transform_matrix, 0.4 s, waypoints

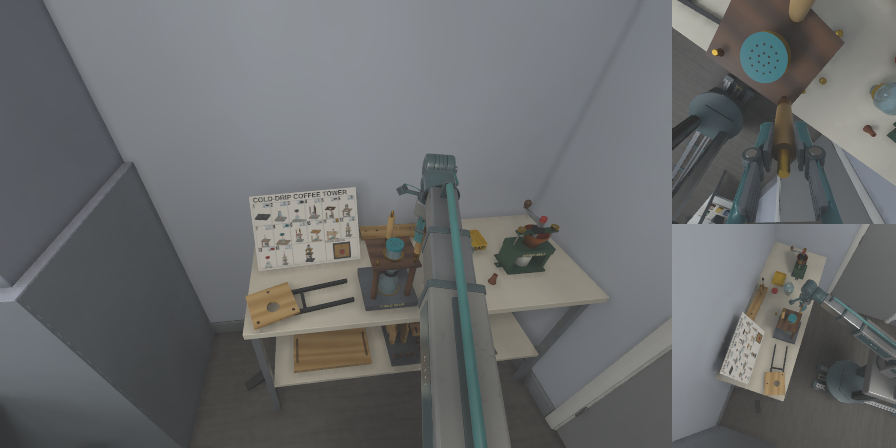R 680 -173 318, 0 0 -100, 64 -77 0, 21. Camera 40 160 921, 76 -9 -64, -11 -99 0
matrix: 0.767 0.642 -0.001 0.680 0.642 -0.767 0.002 -0.173 0.000 -0.002 -1.000 0.318; gripper: 0.021

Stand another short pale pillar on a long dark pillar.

matrix: 0.767 0.642 0.000 0.680 0.642 -0.767 0.002 -0.172 0.001 -0.002 -1.000 0.307; gripper: 0.011
